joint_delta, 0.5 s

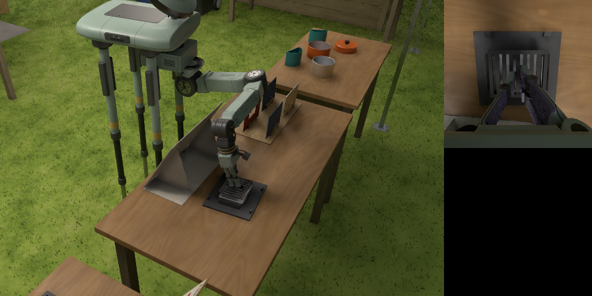R joints 7 107 92 95 88 88 -97, 597 -440 71, 26 -2 -97, -7 -100 0, 8. Torso joints 609. Base. Camera 913 -1659 1183, -24 76 -60, 95 32 3

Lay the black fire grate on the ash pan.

R502496508501508496498492 B500500500
